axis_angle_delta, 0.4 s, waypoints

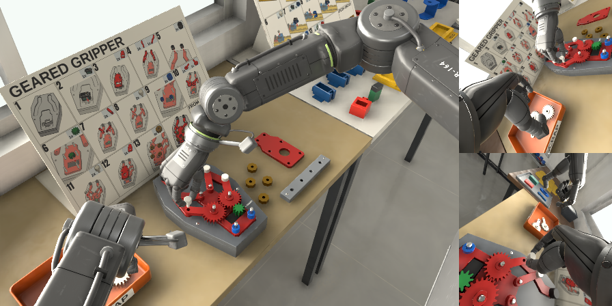R 537 -22 85, 0 0 -100, 19 98 0, 4, tips 13 27 104, 13 50 105, 6 38 53, -9 35 47, -18 35 43. L 517 129 137, 0 0 -100, -80 61 0, 32, tips 13 -9 92, 13 -70 92, 5 -37 62, -8 -34 56, -18 -32 50. Base. Camera 199 316 701, 40 -56 -72, -80 -59 1

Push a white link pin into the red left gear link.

right position: 0.0 0.0 -0.9; rotation: 0.63 0.66 0.42 4.3; gripper: 0.0; thumb: 0.1 1.1 -0.4; index: 0.1 -1.0 -0.3; middle: 0.0 0.0 0.0; ring: 0.0 0.0 0.0; little: 0.0 0.0 0.0
left position: 0.0 0.0 0.0; rotation: -0.56 -0.81 -0.17 0.3; gripper: 3.1; thumb: 0.0 0.0 0.0; index: 0.0 0.0 0.0; middle: 0.0 0.0 0.0; ring: 0.0 0.0 0.0; little: 0.0 0.0 0.0
base: -0.1 0.0 0.0
